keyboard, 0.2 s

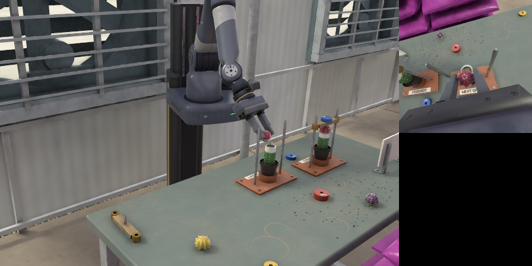R 220 489 1216, 48 72 -50, -72 -1 -70, 35. Camera 646, 1 38 93, 100 -3 0

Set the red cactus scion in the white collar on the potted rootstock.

> d3 f1 s3 x1
